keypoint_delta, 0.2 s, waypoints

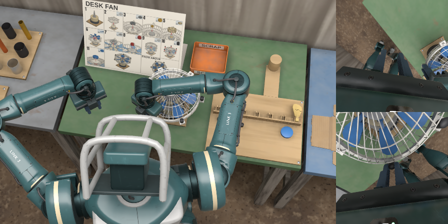R -123 1438 673, 1 100 0, 76 0 -65, 14. L -314 1346 663, -1 100 1, 88 0 47, 29. Base. Camera 1574, -3 90 43, 100 4 0

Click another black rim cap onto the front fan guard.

R500505500510500491490500509 L500500500
